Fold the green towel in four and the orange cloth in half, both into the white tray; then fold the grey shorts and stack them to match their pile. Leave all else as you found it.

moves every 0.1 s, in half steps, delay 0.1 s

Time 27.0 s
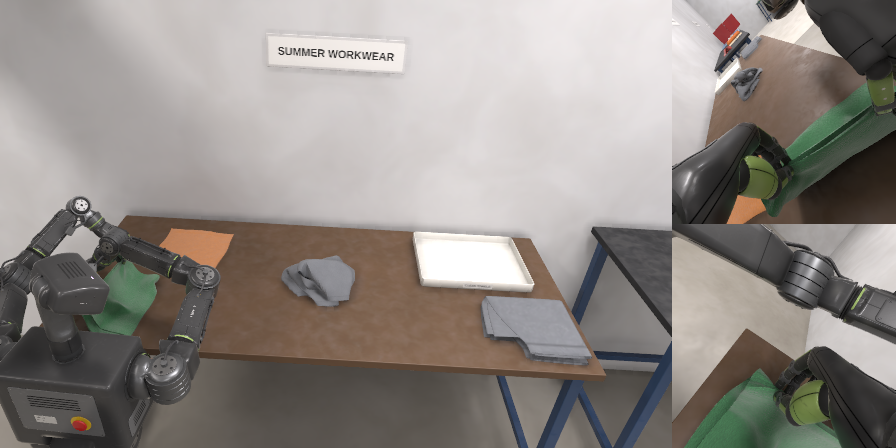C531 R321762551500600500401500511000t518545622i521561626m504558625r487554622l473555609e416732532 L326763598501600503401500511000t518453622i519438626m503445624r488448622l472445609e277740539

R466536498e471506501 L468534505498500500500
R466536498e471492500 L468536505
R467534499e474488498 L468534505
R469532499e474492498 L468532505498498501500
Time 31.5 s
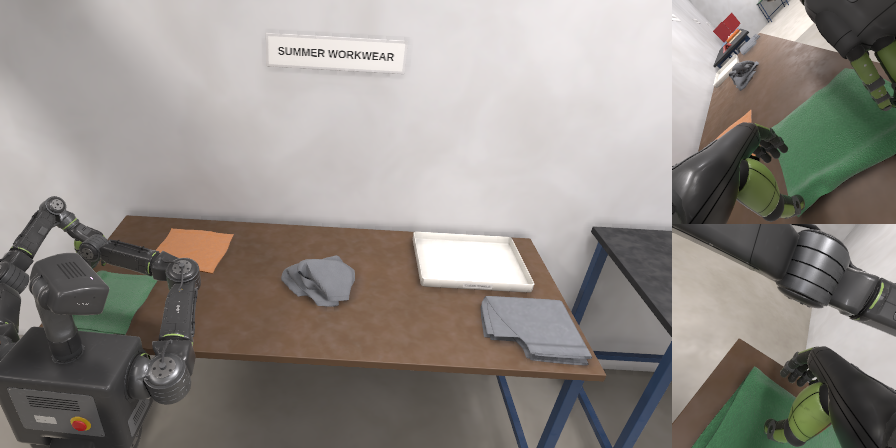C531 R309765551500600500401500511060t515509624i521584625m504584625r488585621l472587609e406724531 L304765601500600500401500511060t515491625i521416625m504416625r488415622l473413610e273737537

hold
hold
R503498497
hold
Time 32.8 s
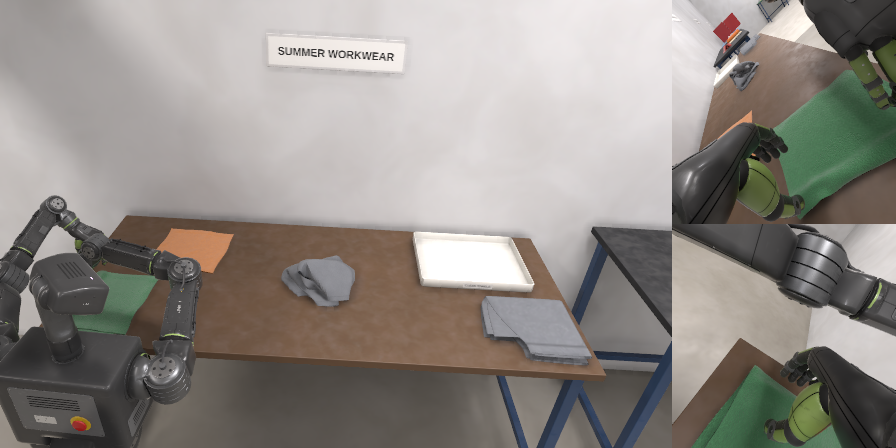C531 R310765551500600500401500511059t515510624i521583625m504584625r488584621l473586609e408725531 L306765601501600500401501510058t515489625i521417625m504416625r488416622l473414610e273738537

R541502493500500502500t500505500m500495500r500496500l500497500 L559504495t501483497i500510499m500506499r500505500l500504500
R543506492t500504500r500496500l500497500 L563508496t500497500i500503500m500502500
R545512492501500502500t500504500i500497500m500499500r500494500l500495500 L563512494t501487498i500508499m500505499r500505500l500504500
R547516492501500502500t501518497i500491499m500497499r500496500e552508498 L565514495t499502500i500501500m500501500
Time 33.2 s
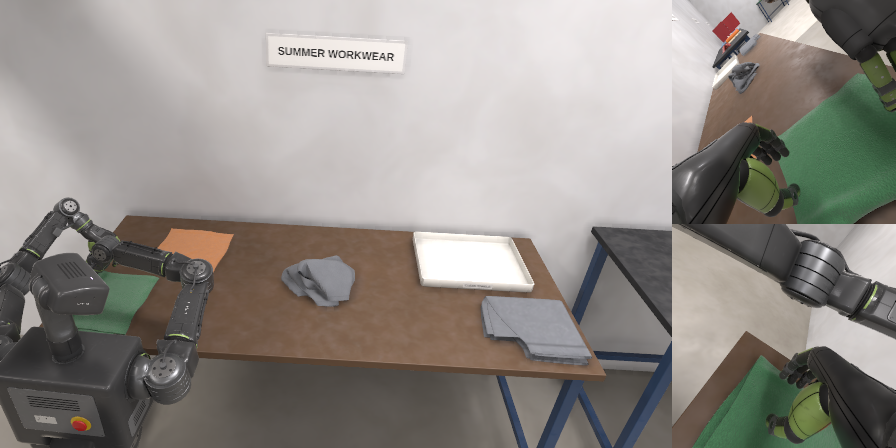C531 R319766550499600500401499511049t515515624i521579625m504579625r488579621l473581609e418726531 L318766601500600500401500511040t516477624i521424625m504421625r488421622l473419610e277741539

R547518492t500504500i500496500m500495500r500495500l500496500e548508497 L565518495t500492499i500506500m500503500r500505500l500505500
R547520492500500502500t500500501i500497501l500497500e546514496 L563522494t499506501i500501501m500504501l500502500
R545522492t499496502i500498501m500496501r500496500l500496500e548520495 L559524493t500503501i500502500r500504500l500503500
R543526493500500502500m500496500e545520494 L555528494m500505500r500503500l500503500
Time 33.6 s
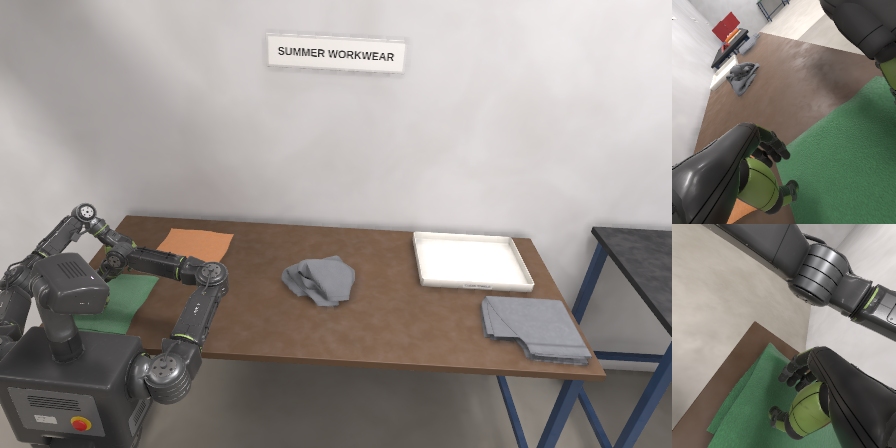C531 R329771549497600501401497511037t515522624i521574625m504575625r488574622l473576609e429729530 L332771600500600500401500511033t515475624i521428625m504425625r488426622l473423610e281744540

R541530493t501510498i500496499r500497500l500497500 L548530495500500500500t500494499i500504499m500501499r500503500l500504500
R536536494t500502500i500498500m500496500 L542536495t501482496i500509499m500503499
R530536495t501507499i500496500m500498500r500498500l500498500 L538538496t500498500i500501500m500501500r500502500l500503500e516514504
R523534497t500498500i500499500m500498500 L530536497t501492498i500504499m500506499
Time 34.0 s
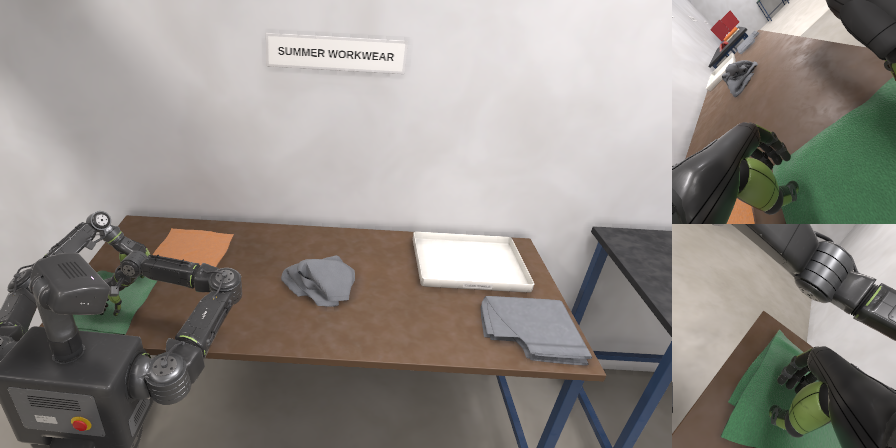C531 R337778548496600501401496511029t515526624i521570625m504570625r488571621l473573609e437733529 L342779599500600500401500511020t516467622i521435624m504428625r488429622l473427610e285748541

R519528496t500498500 L521528497t499509502i500496501m500502500
R511516496500500502500i500501500 L511516496
L505504497i500497501m500499501
hold
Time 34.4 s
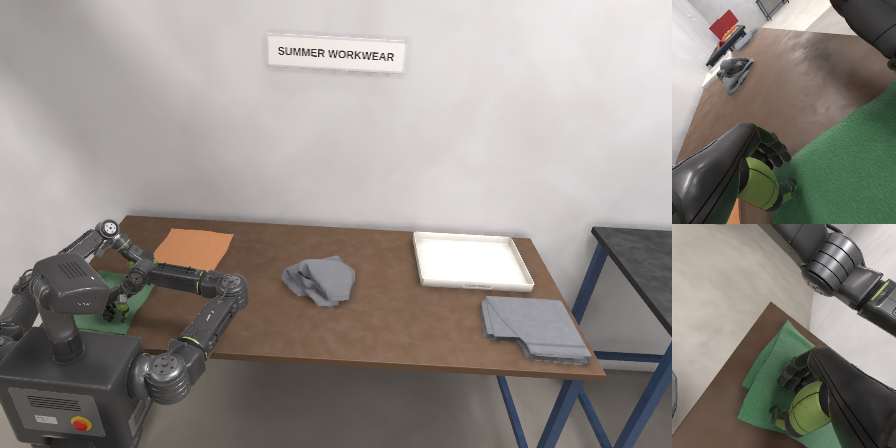C531 R340783547496600500401496511029t515525624i521569625m504569625r488570621l473572609e439736528 L345784599500600500401500511027t515473624i521431625m504431625r488430622l473429610e286750541

hold
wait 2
L498498500
hold
hold
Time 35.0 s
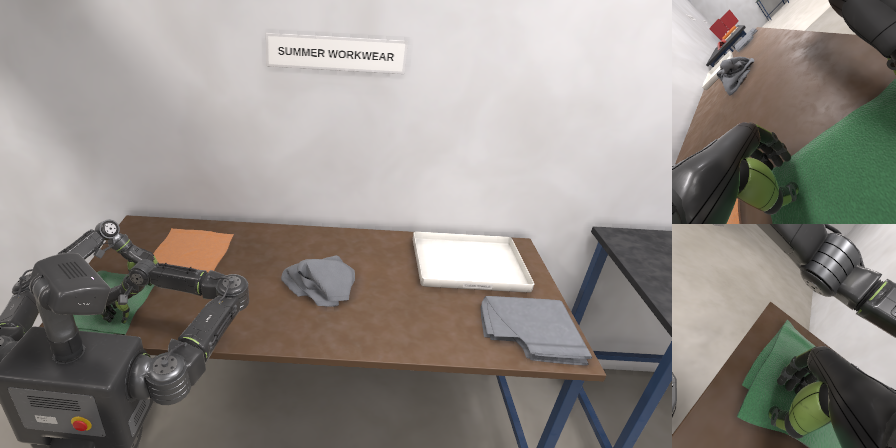C531 R340783547496600500401496511029t515525624i521569625m504569625r488570621l473572609e439736528 L345784599500600500401500511029t515475624i521431625m504431625r488431622l473429610e286750541

hold
R502502499 L500500498
R505504497 L500504498
R507506497 L500506498
R507508497 L500508498
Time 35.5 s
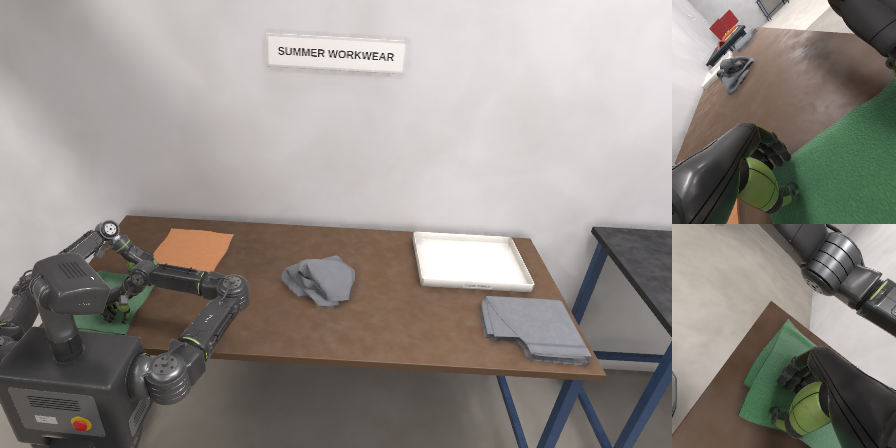C531 R341784547496600500401496511029t515525624i521569625m504569625r488570621l473572609e440737528 L345785599500600500401500511029t515475624i521431625m504431625r488431622l473429610e286751541

R507508497 L500508498
R505508497 L500508498
R505508497 L501508496
R505506497 L501508496
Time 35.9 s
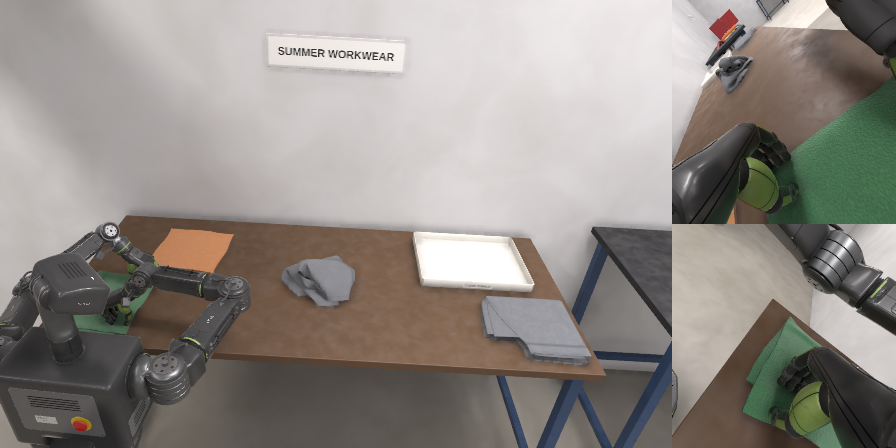C531 R341786547495600500401495511029t515525624i521569625m504569625r488570621l473572609e441738528 L345787599500600501401500511029t514475624i521431625m504431625r488431622l473429610e286752541

R504504499 L500506498
Rm500499500 Lt501501501
R502504499500500498500
Lt501501501
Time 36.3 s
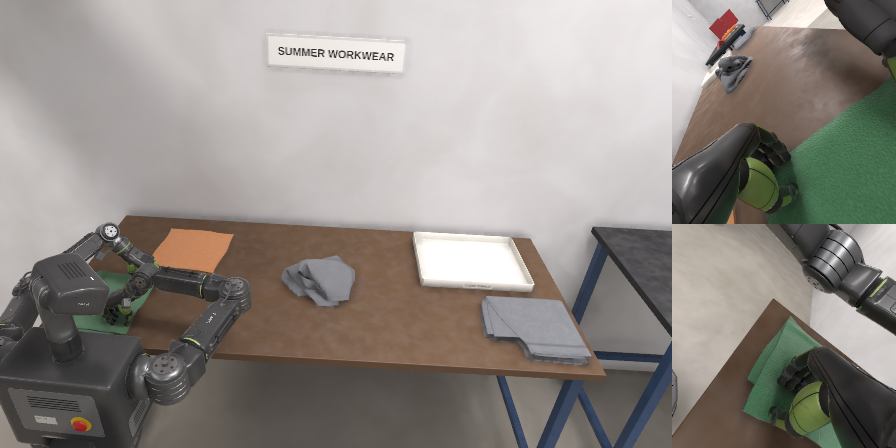C531 R342786547495600501401495511029t515525624i521569625m504569625r488570621l473572609e441738528 L345787599500600501401500511029t514475624i521431625m504431625r488431622l473429610e286752541

hold
Rr500496500l500496500 Lt501500500r500503500l500503500
Rt501512498i500494499m500497500r500495500l500494500 L499506498t501491498i500504499m500502499r500506500l500505500
R500504500t502525492i500487497m500494498 L496506499t502481495i500509498m500505499
R498504500t504536484i499480493m500490496r500497500 L496506499t504469488i499515495m500508497
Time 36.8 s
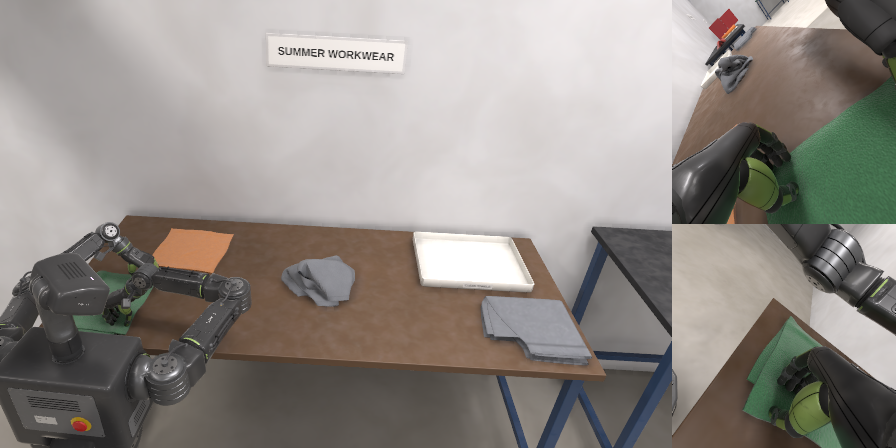C531 R342786547495600501401495511021t516531623i521566625m504568625r488566622l473567609e441738528 L345787599500600501401500511023t515471624i521433625m504432625r488435622l473433610e286752541

R498502500t504530485i499481494m501489497r500496500l500497500 L497504497t505466484i499518494m500510497r500502500l500502500
R499502498500500498500t503521489l500497500 L497502497i499516495m500509497r500502500l500503500
R497500497i500484494m500493498r500497500l500497500 L496500499i500516495m500508498r500502500
R496502499t503521488i500482493m500492497r500497500l500496500 L496500499t503477488i500518494m501508498r500503500l500503500
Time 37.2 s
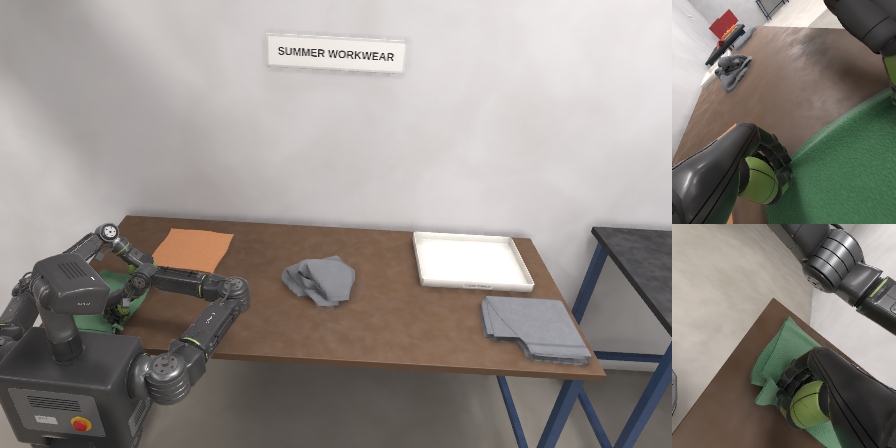C531 R341786547496600501401496511000t516546619i520560624m505560623r488561621l473564609e440738528 L344788599501600501401500511001t516455619i520439624m504438623r488438622l473436610e286752541

R496502499499500498500t503522488i500481493r500497500l500496500 L494500499t503476487i500519493m501509497r500504500l500504500
R494502499m500492498r500497500 Lm501510497
Rt503523487i498481492l500498500 L494502499t503475485i498520492r500503500l500503500
R495502497500500498500t503524487i498480492m500491498r500498500l500498500 L494502499m500511496
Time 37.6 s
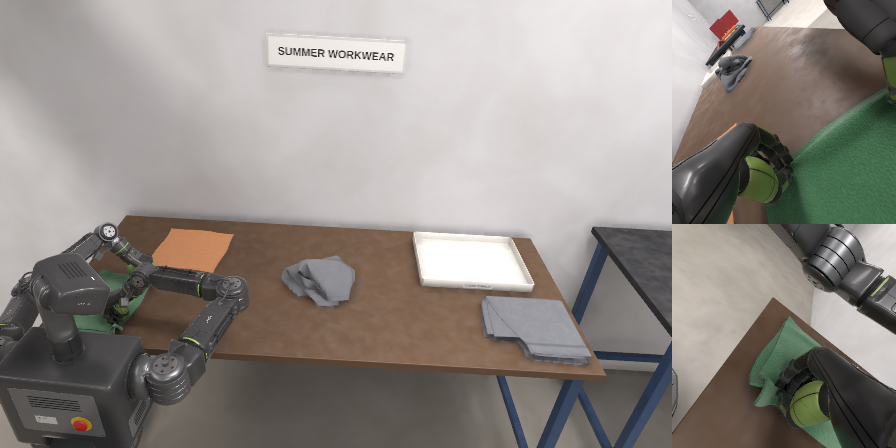C531 R340786548497600500401497511000t517547619i522560624m504558623r488557621l472560609e439738529 L343788599501600501401501511000t518454620i523439624m505439624r488442622l472440610e285752541

Rt503524486m501492497l500498500 L494502499t502474485i497521492r500502500l500502500
R496504499t503525486i499478491m501491497r500498500l500498500 L494502499
R497504497499500498500t502525485r500498500l500498500 L494502501
R497504495m501491496l500498500 Lt504473484i502522491m500510496r500501500
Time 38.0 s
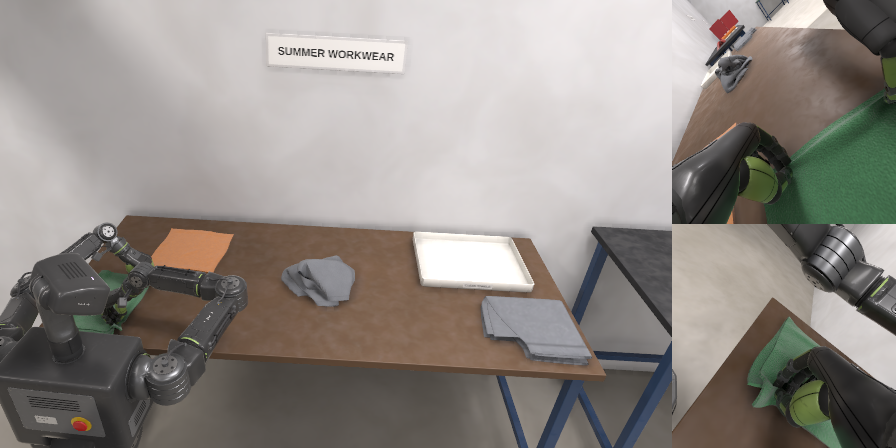C531 R339786548497600501401497511000t519548619i528557625m504556624r488555621l472557609e438737529 L343788599501600500401501511000t515455620i518439625m504440624r488444622l472442610e285752541

Rt502526485i491482492r500498500l500498500 Li502522491
Ri490483493 Lm501511496r500501500l500501500
Rm500491496 Lt502473484m501511496r500501500
Ri494480491m500490496r500498500l500499500
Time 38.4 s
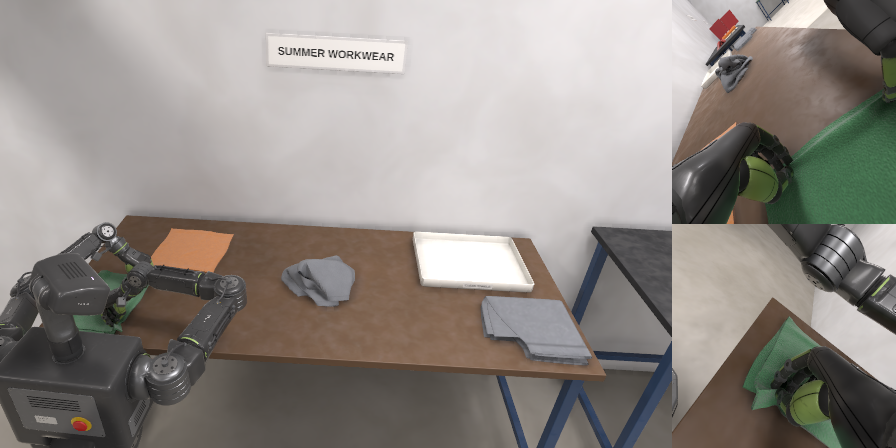C531 R339786548498600501401498511000t516549619i524557625m504556624r488554621l472555609e437737529 L342787599501600500401501511000t517454620i520439625m504441624r488444622l472443610e285752541

Rt505525485i497478490 Li500523491
Lt504472484
Lr500501500
Rt504526484m502489495l500499500 Lm500511495l500501500
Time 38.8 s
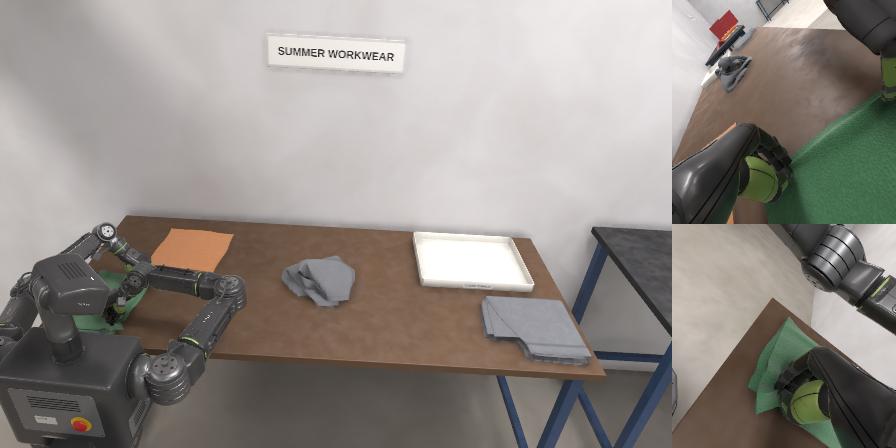C531 R339786548498600501401497511000t516549620i525558625m503557624r488553622l472554609e437737529 L342787599501600500401501511000t517455621i520439625m504441625r488445622l472443610e285752541

Rt504526484r500498500 Lt504471483i500524490
R499500496 L498498500m501512495r500501500
R499492496e496490501 L498488500t504471483
R495480495e494482501 L496476501
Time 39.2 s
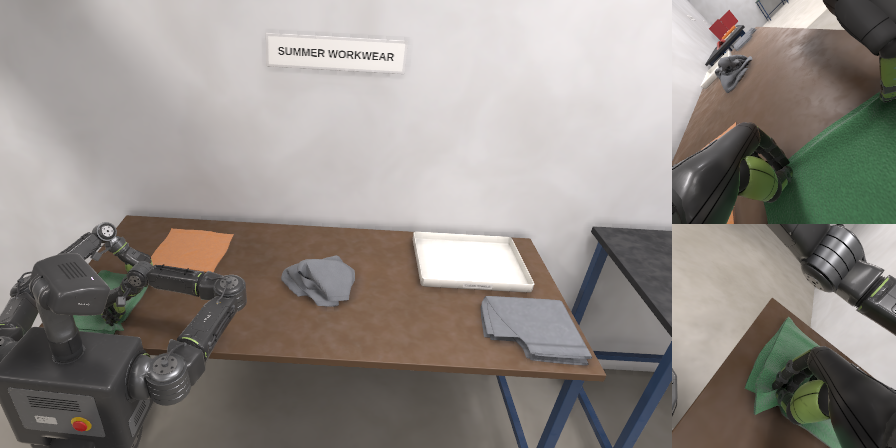C531 R339785548498600500401498511000t517549620i526558625m505557625r488552622l472553609e437736529 L342787599500600500401500511000t517454621i516439625m504442625r488446622l472444610e285751541

R493472496 L494468501l500501500
R491466496 L490466498
R488462497 L486462499t503472483r500501500
R484464498500500498500 L484462500
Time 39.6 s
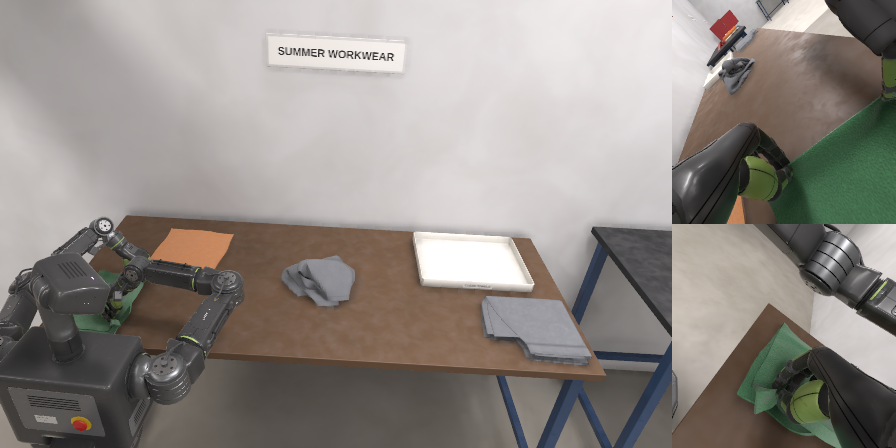C531 R337779548498600500401498511000t517549620i526558626m505557625r488552622l472553609e435733529 L340780600500600500401500511000t517453621i516439625m504442625r488447622l472445610e284748541

R480464499 L482464500
R477466501 L479466501
R478470499 L479470501
R480474499500500500500 L480474499
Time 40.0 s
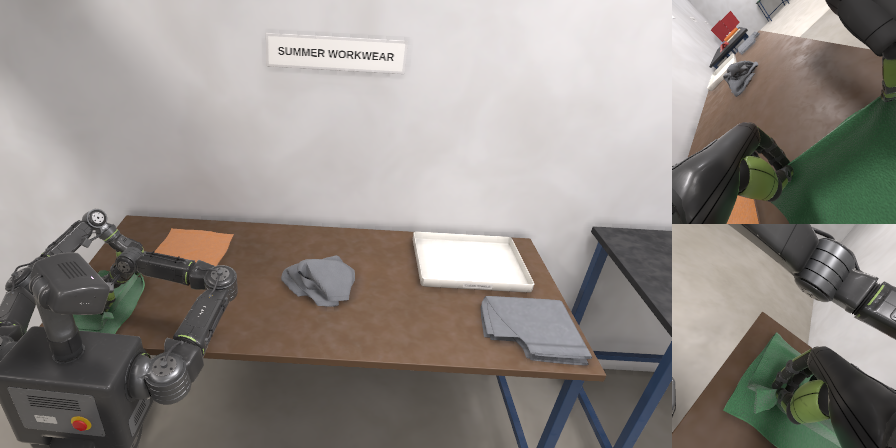C531 R332772548499600500401499511000t517549620i526558626m505557625r488552622l472553609e430729530 L335774600501600500401501511000t518453621i516440625m504442625r488447622l472445610e283745541

R482480500500500498500 L482478500
R488486499 L488486499
L496494499
hold
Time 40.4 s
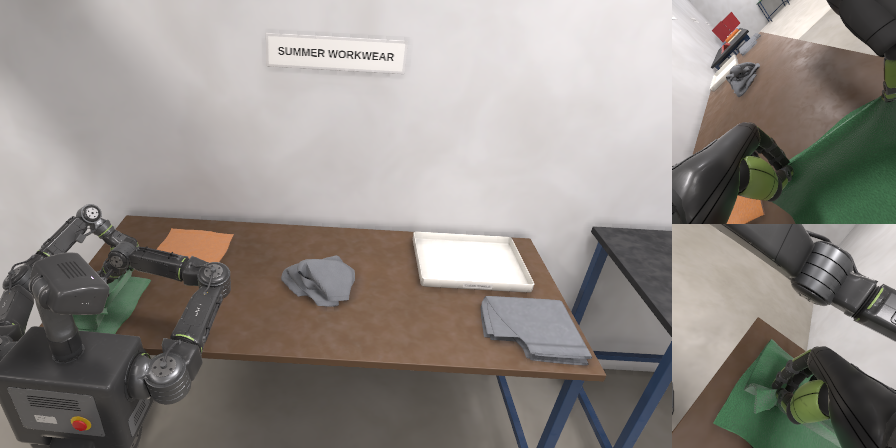C531 R329770549500600500401500511000t517549620i526558626m505557625r488552622l472553609e426727531 L332771600501600500401501511000t518453621i516440625m504442625r488447622l472445610e282743541

R503498497
hold
hold
R505498497 L505498497 B500502500
R509498496 L509498498 B500504500
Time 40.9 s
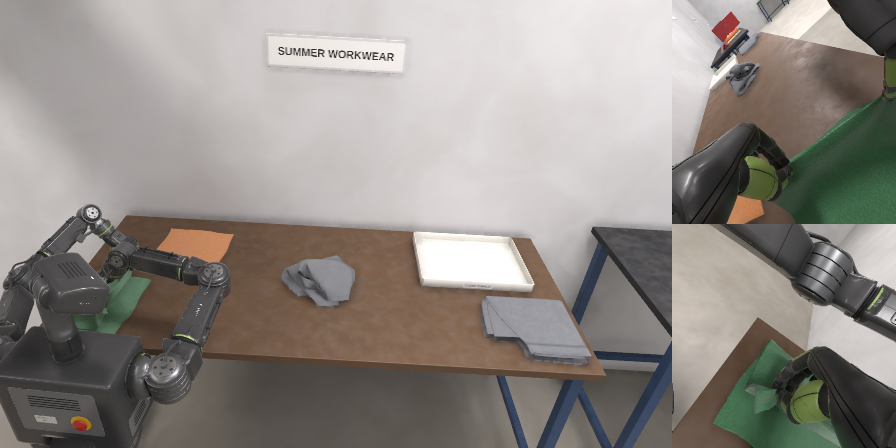C531 R329770549500600501401500511000t517549620i526558626m505557625r488552622l472553609e426727531 L332771600500600500401500511000t518453621i516440625m504442625r488447622l472445610e282743541

R511498496 L511498496 B500505500
R513498497 L513498497 B500506500
R515498495 L517498496 B500508500
R520498494e515494495 L522498495 B501510500
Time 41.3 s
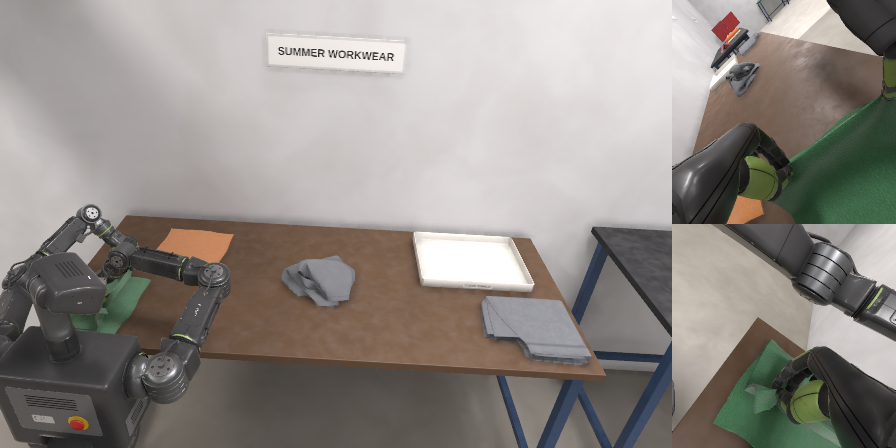C531 R329770549500600501401500511000t517549620i526558626m505557625r488552622l472553609e426728530 L332771600500600500401500511000t518453621i516440625m504442625r488447622l472445610e281743541

R522498495 L522498495 B501511500
R524498495 L524498495 B500512500
R526498494 L526496496 B500513501
R528498492 L528496492 B500514501
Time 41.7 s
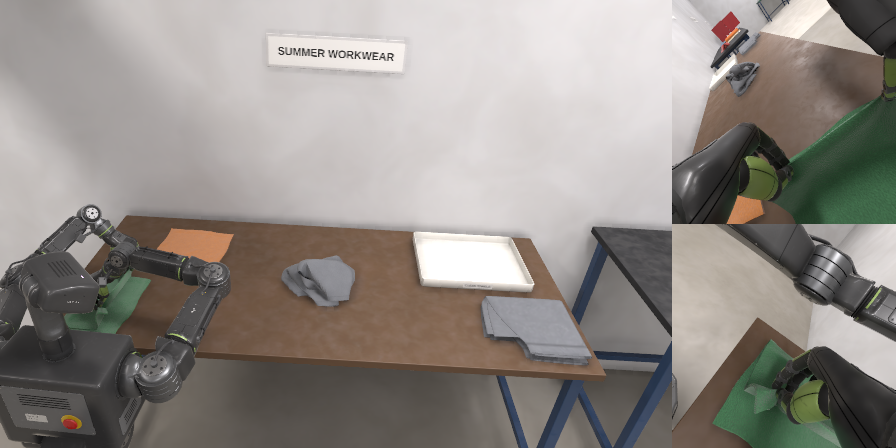C531 R329770549500600501401500511000t517549620i526558626m505557625r488552622l472553609e426727530 L332771600500600500401500511000t518453621i516440625m504442625r488447622l472445610e278743542

R530498495 L530498495e514494503 B501515500
R530498495 L530500495 B501516500
R532498495 L530496495 B501516500
R532498493 L532496493 B500516500
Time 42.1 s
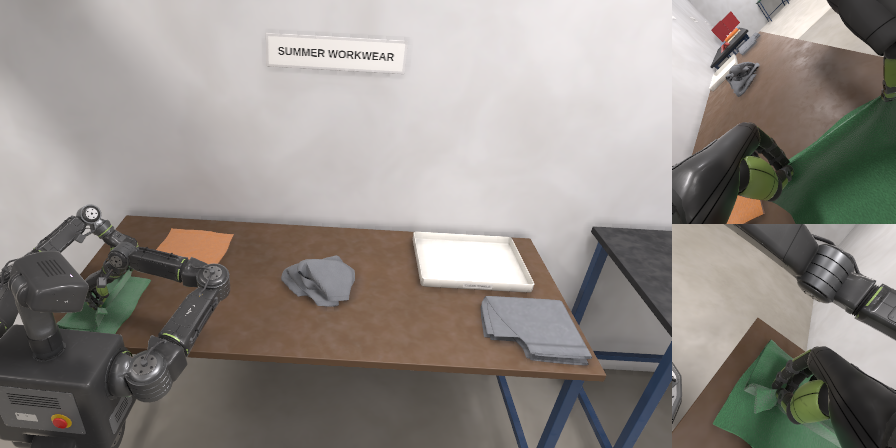C531 R329770549500600501401500511000t517549620i526558626m505557625r488552622l472553609e426728529 L332771600500600500401500510000t518453621i516440625m504442625r488447622l472445610e274743544

R533498491 L534496494 B500517500
R534498494 L534496494 B501517501
R532498493 L530498495 B501517501
R530498495 L530500495 B501516500
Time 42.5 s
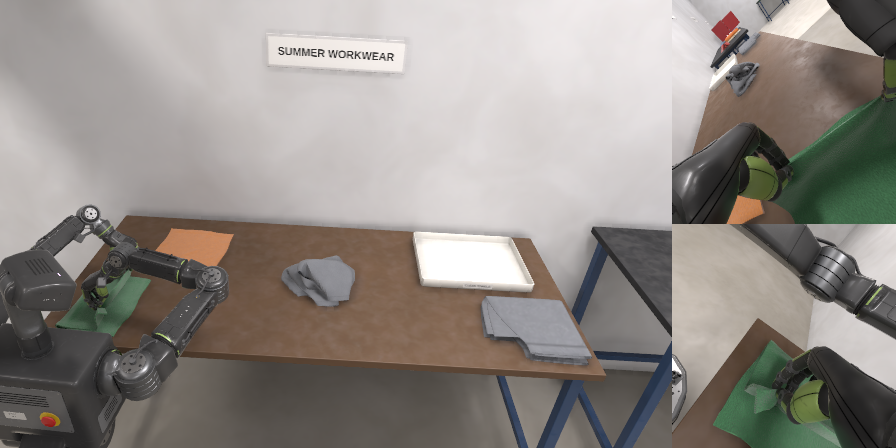C531 R329770549500600501401500511000t517549620i526558626m505557625r488552622l472553609e425729527 L332770600500600500401500510000t518453621i516440625m504442625r488447622l472445610e271743545

R530498495e526498487 L530498493 B500516500
R530498493 L530496493 B500515500
R528498494 L528498494 B500514500
R526498494 L526498496 B501513500
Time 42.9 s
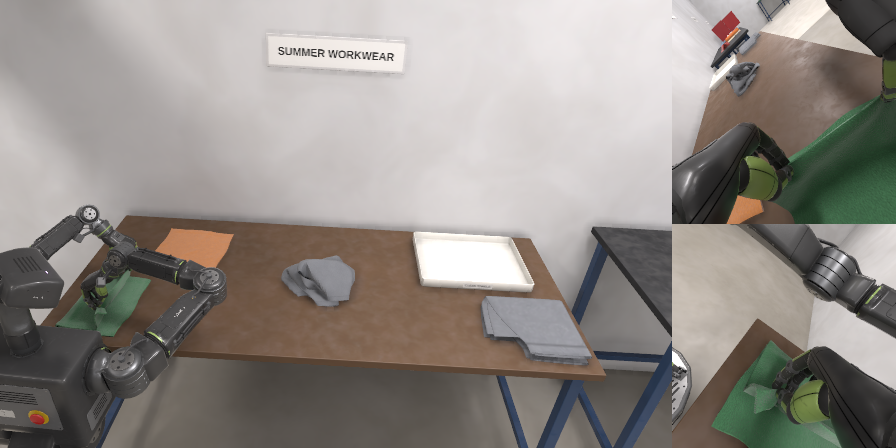C531 R328770548500600501401500511000t517549620i526558626m505557625r488552622l472553609e424729525 L331771600501600500401500510000t518453621i516440625m504442625r488447622l472445610e268742547

R524498495 L523498497 B501512500
R522498495 L521498497 B500511500
R520498494 L520498494 B500510500
R515498495 L516496493 B500509500
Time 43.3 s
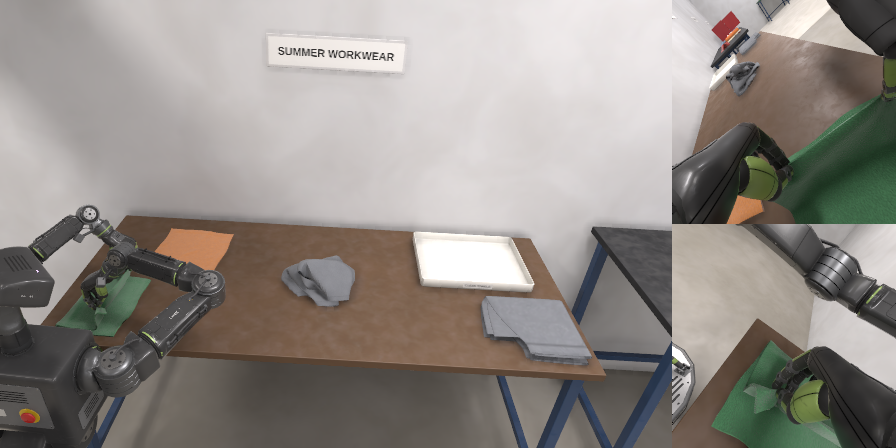C531 R328770549500600500401500511000t517549620i526558626m505557625r488552622l472553609e423730524 L331771600500600500401500510000t518453621i516440625m504442625r488447622l472445610e266742547

R513498497 L513498497 B500507500
R511498498 L509498498 B500506501
R507498497 L507498497 B501504501
R503498497 L505498497
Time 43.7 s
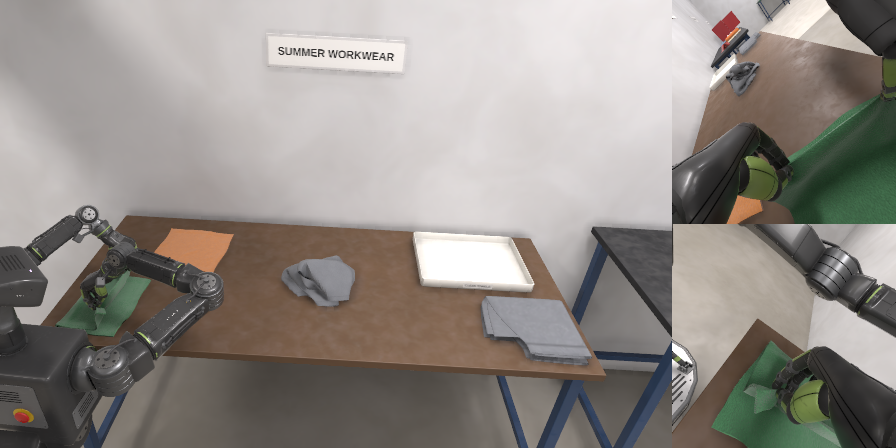C531 R328770549500600500401500511000t517549620i526558626m505557625r488552622l472553609e422731523 L331771600500600500401500510000t518453621i516440625m504442625r488447622l472445610e265742548

L502498499
hold
hold
hold
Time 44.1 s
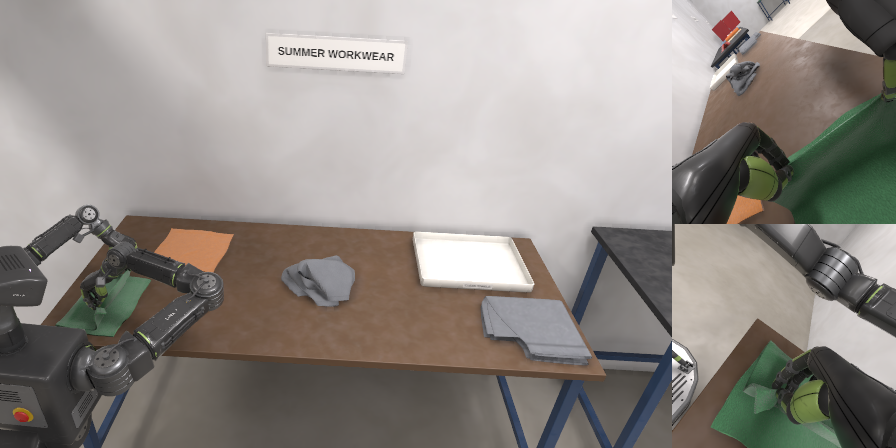C531 R328770549500600500401500511000t517549620i526558626m505557625r488552622l472553609e422731523 L331771600500600500401500510000t518453621i516440625m504442625r488447622l472445610e266742548

hold
R492490498 L492490498
R486484499 L484482496
R480478497 L480478497502500500500
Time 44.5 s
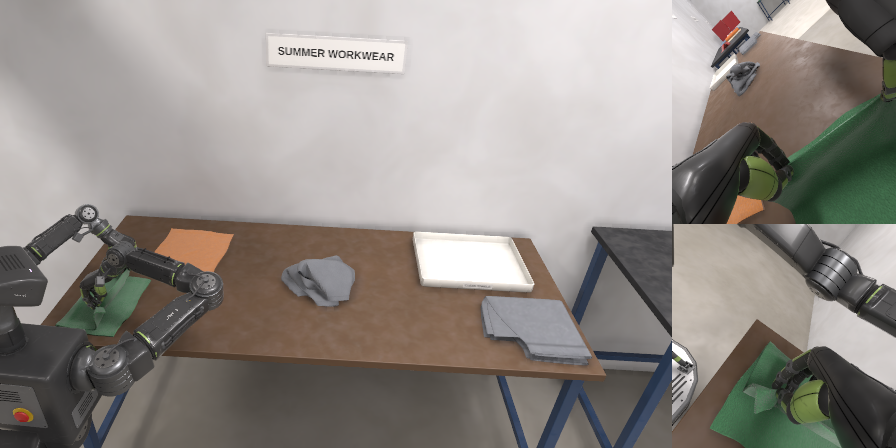C531 R327768549500600501401500510000t517549620i526558626m505557625r488552622l472553609e421730524 L330769600500600501401500510000t518453621i516440625m504442625r488447622l472445610e264741548

R476476498 L478478499
R476474498 L476474498502500500500
R474474498 L474472498502500499500
R472472498 L472470498
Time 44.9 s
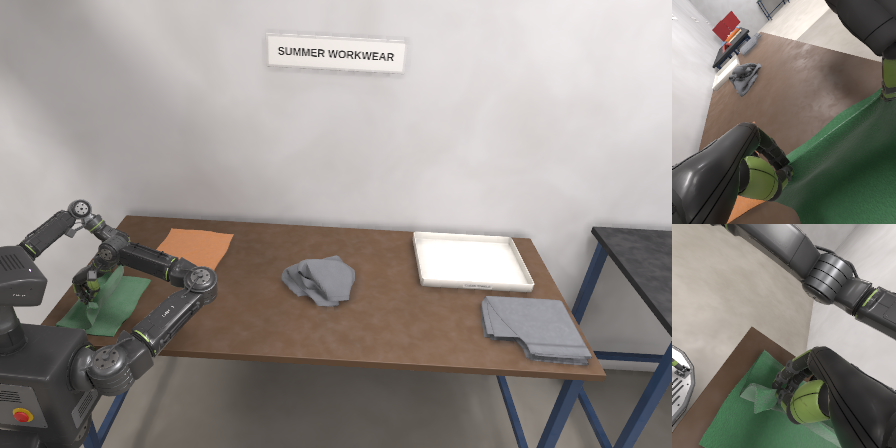C531 R322763549500600500401500511000t517549620i526558626m505557625r488552622l472553609e416727526 L325764601501600502401500510000t518453621i516440625m504442625r488447622l472445610e261739548

R469470499 L469470499502500500500
R469468499 L469468499504500501500
R467468499 L467468499
R464466498 L464466498502502500500
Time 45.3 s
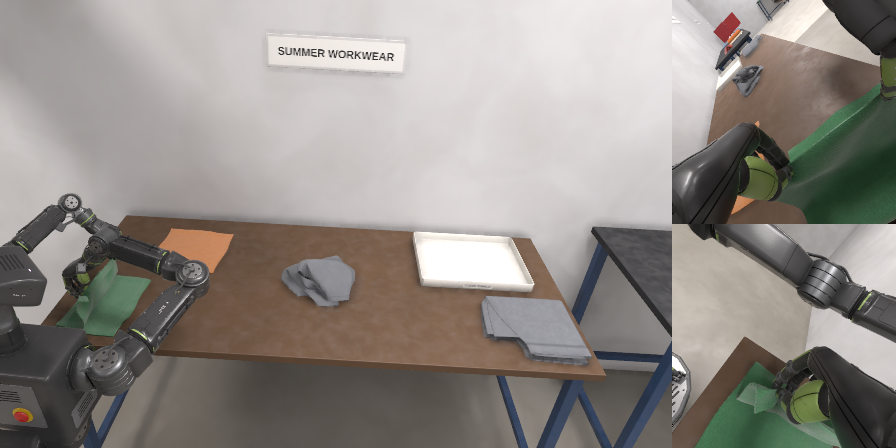C531 R315757549500600500401500511000t517549620i526558626m505557625r488552622l472553609e410723529 L318758601501600504401500510000t518453621i516440625m504442625r488447622l472445610e257737547

R462464497 L464466498504502499500
R460464497e461472507 L462464497504500499500
R457462498e460470505 L457462498506500499500
R455458498 L455458498506500499500
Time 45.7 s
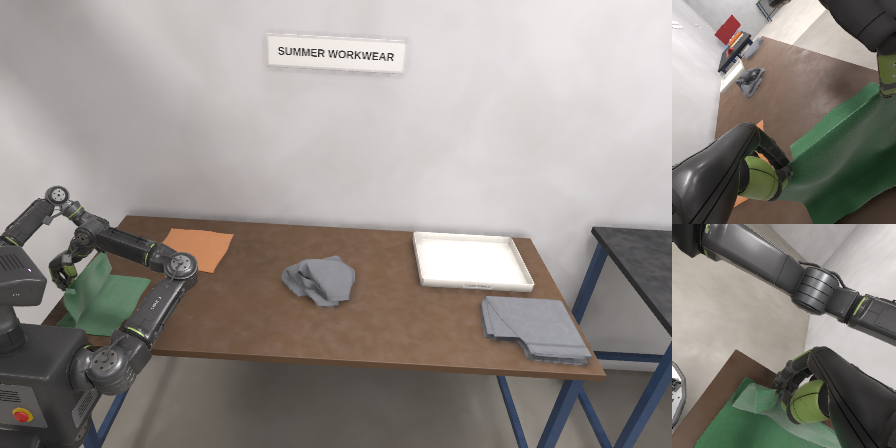C531 R306749549500600501401500511000t517549620i526558626m505557625r488552622l472553609e401717530 L309750601501600507401500511000t518453621i516440625m504442625r488447622l472445610e252734546

R453458497 L453458497506500499500
R453460497 L453460497506500499500
R455466498 L455466498506500499500
R460480497 L459480499506500501500
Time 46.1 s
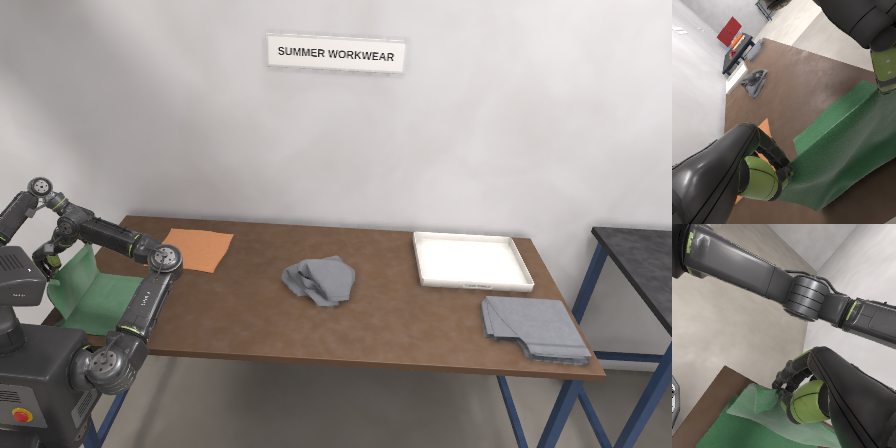C531 R296741549501600500401500511000t517549620i526558626m505557625r488552622l472553609e390713531 L299742601502599512401501511000t518453621i516440625m504442625r488447622l472445610e246730544

R464498498 L466498498504500501500e475500492
R467526499 L471526500e471514493
R476548498 L479546501498500500500
R497546497e504518507 L498546500496500501500
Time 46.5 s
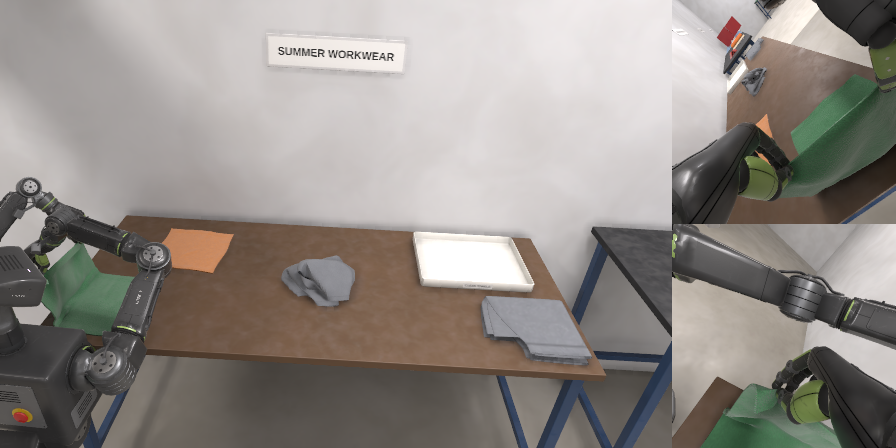C531 R289746550501600501401501511000t517549620i526558626m505557625r488552622l472553609e384714533 L292747601502599513401500511000t518453621i516440625m504442625r488447622l472445610e240733543

R521534497e526512502 L521532497496498501500
R547522492 L546522494496500501500
R562520490 L561518492496500501500
R566518491 L566518491496500501500
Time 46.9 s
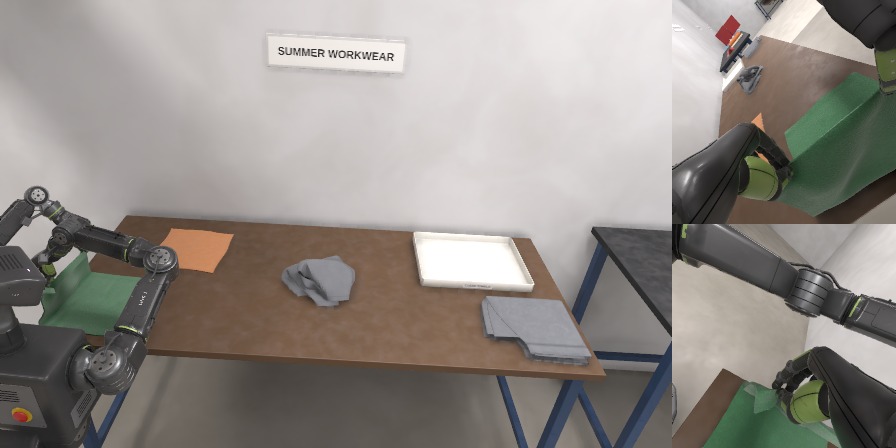C531 R297752549500600501401500511000t517549620i526558626m505557625r488552622l472553609e393717532 L300753600501600509401500511000t518453621i516440625m504442625r488447622l472445610e244736544

R561520492 L563520492496500501500
R555522492 L557522495496500501500
R549526491e548518489 L551524493496500501500
R545528492e544516488 L545528494496500499500
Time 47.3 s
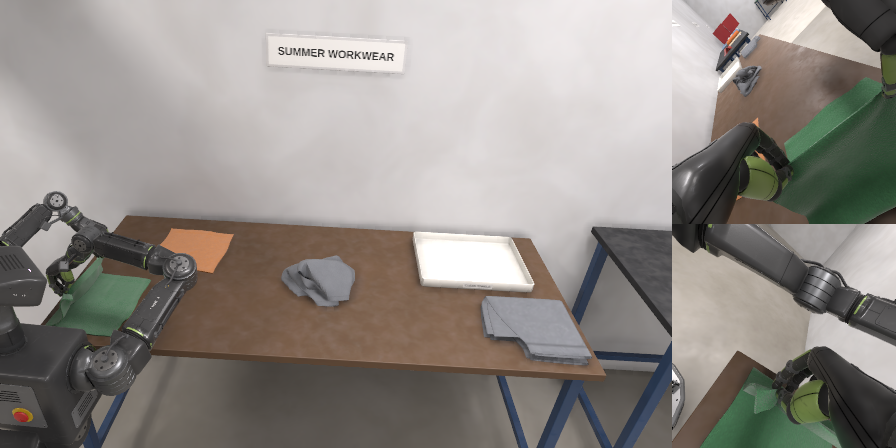C531 R308757547500600501401500511000t517549620i526558626m505557625r488552622l472553609e405721530 L312758599500600505401500511000t518453621i516440625m504442625r488447622l472445610e251739546

R545530494e542518487 L543530493496500499500
R541530493 L540530495496498501500
R539530493 L538530495496498501500
R536532494 L536530494496500499500
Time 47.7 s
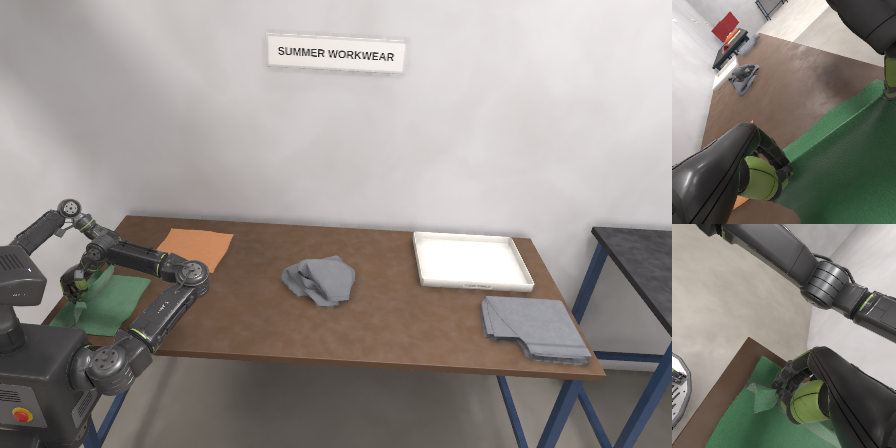C531 R317764546500600501401500511000t517549620i526558626m505557625r488552622l472553609e414726527 L321765598500600502401500510000t518453621i516440625m504442625r488447622l472445610e256742547

R534532496 L534528496496500499500
R530530495 L530528497
R528528494 L526528496
R524526495 L524528495
